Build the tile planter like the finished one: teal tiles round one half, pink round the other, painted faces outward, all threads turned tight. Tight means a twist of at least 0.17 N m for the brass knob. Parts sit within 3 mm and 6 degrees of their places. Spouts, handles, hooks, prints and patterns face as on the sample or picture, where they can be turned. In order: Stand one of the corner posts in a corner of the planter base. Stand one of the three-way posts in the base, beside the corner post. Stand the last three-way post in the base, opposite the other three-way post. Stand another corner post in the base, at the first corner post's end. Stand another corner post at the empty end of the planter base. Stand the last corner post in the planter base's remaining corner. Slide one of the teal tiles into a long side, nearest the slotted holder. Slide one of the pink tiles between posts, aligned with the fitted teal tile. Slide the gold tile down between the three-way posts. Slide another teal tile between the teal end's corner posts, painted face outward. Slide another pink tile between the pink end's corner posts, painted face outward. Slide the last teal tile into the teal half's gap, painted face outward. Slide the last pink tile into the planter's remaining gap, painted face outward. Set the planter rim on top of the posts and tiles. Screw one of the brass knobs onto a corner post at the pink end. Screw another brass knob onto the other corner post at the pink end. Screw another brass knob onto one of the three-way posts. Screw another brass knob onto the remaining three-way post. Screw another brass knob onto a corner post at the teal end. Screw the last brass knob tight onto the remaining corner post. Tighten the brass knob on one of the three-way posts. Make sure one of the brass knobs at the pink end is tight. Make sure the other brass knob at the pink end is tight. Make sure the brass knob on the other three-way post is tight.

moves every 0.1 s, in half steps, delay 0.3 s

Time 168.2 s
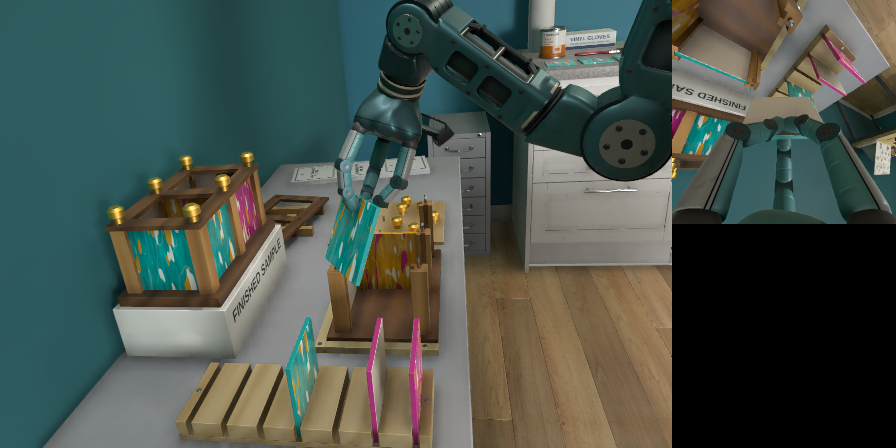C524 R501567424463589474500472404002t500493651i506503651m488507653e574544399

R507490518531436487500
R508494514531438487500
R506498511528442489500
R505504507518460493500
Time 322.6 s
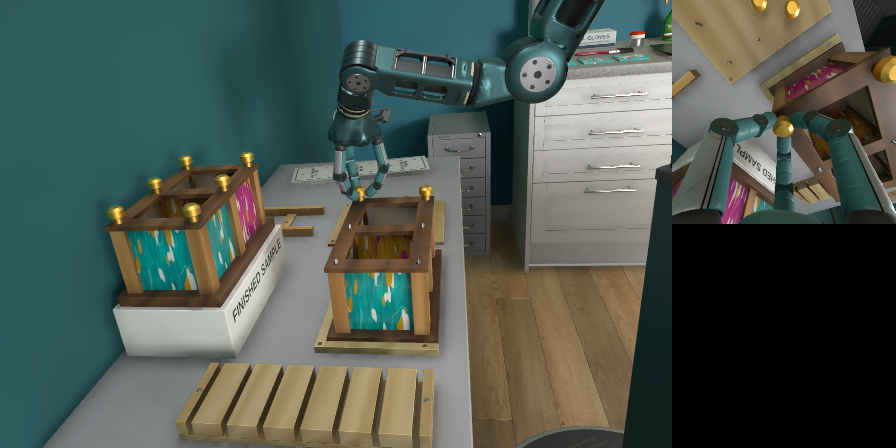C524 R500588493500600499519499402020t500481652i515509652m484509652e569537470

R500500502498440498500t500498499i501501499m499501499
R502500500498394498500t500497500i501500500m498501500
R504500501500384500500t500496500i502501500m497502500
R502500498500384502500t500499500
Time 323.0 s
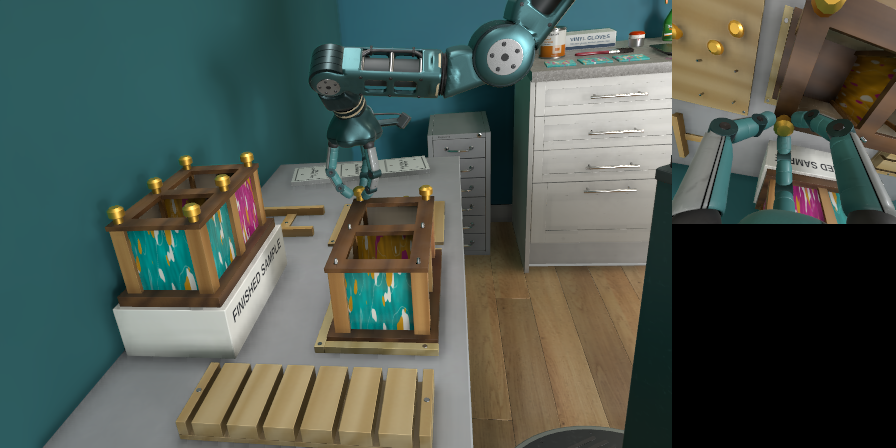C524 R500588493499600500462500408023t500480652i517510653m483510652e560530470

R500500500500382500500t500502500i498499500m502499500
R500500502500384500500i497498500m503498500
R500500502500398502500t500503501
R502500500500476502500t500504501m502499500
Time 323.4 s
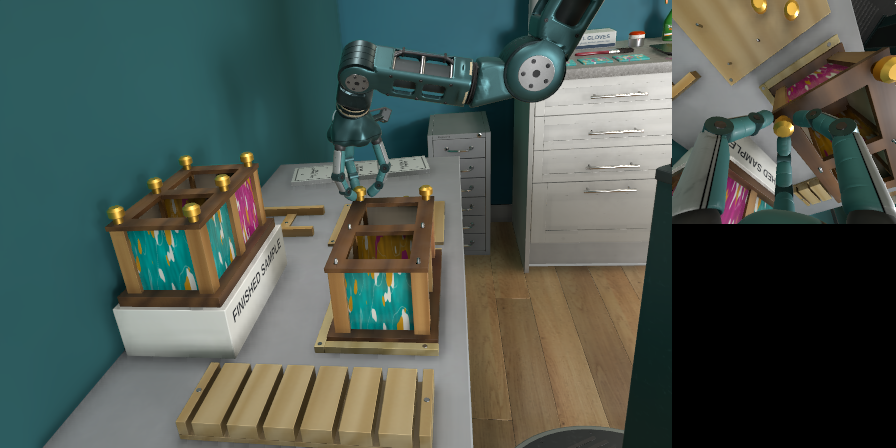C524 R500588493500600499538499408029t500476652i519511652m481511652e572538470

R502500500500560500500t500503499i494497497m504497498
R500502500500608500500t500506496i489494494m510494494
R498502500502616500500i491495495m510494495
R498500500502618498500t500509496i490494495m511493495
